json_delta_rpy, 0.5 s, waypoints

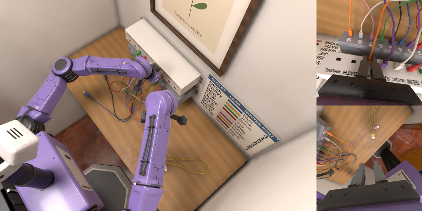R 446 -77 404, -13 11 -99, -64 -77 0, 27. L 665 142 246, 50 1 -87, -1 100 0, 14. Base. Camera 290 -303 1220, 26 31 -91, 78 -63 1

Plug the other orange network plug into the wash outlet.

{"right": {"position": {"x": 2.6, "y": -0.3, "z": -1.1}, "rotation": {"roll": 0.0, "pitch": 0.1, "yaw": 0.0}}, "left": {"position": {"x": 15.1, "y": 0.6, "z": -0.5}, "rotation": {"roll": 0.1, "pitch": -1.3, "yaw": -0.1}, "grip": 0.00}, "base": {"forward": -0.1, "left": 0.0, "turn_left": 0.0}}
